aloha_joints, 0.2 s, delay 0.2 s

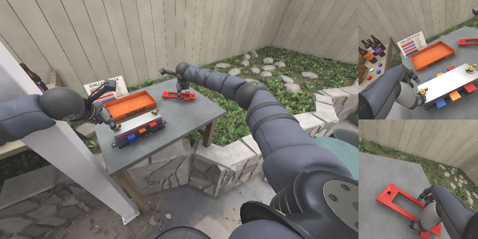R joints 86 36 -87 58 56 -65 64, 750 -340 29, 6 6 -100, 84 -55 1, 37, tips 15 9 124, 15 77 125, 6 45 63, -10 42 56, -22 42 51. L joints 99 33 -92 111 60 -74 98, 556 36 114, 4 -29 -96, -99 -16 0, 21, tips 15 -22 125, 16 -72 125, 6 -43 74, -10 -40 66, -22 -39 60. Torso joints 551. Base. Camera 125 -36 467, 66 -32 -69, -43 -90 0
[1.723, 0.575, -1.608, 1.930, 1.052, -1.300, 1.703, 0.22, 0.015, -0.022, 0.125, 0.016, -0.072, 0.125, 0.006, -0.043, 0.074, -0.010, -0.040, 0.066, -0.022, -0.039, 0.060, 1.493, 0.629, -1.520, 1.008, 0.977, -1.128, 1.116, 0.39, 0.015, 0.009, 0.124, 0.015, 0.077, 0.125, 0.006, 0.045, 0.063, -0.010, 0.042, 0.056, -0.022, 0.042, 0.051, 0.551, 0.000, 0.000, 0.000]

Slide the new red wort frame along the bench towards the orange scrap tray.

[1.725, 0.574, -1.606, 1.929, 1.054, -1.301, 1.702, 0.22, 0.014, -0.021, 0.124, 0.016, -0.072, 0.125, 0.006, -0.043, 0.075, -0.010, -0.040, 0.066, -0.021, -0.039, 0.060, 1.490, 0.636, -1.511, 0.985, 1.143, -0.976, 0.764, 0.23, 0.015, 0.020, 0.124, 0.016, 0.067, 0.124, 0.006, 0.045, 0.063, -0.010, 0.042, 0.057, -0.021, 0.042, 0.051, 0.550, 0.000, 0.000, 0.000]
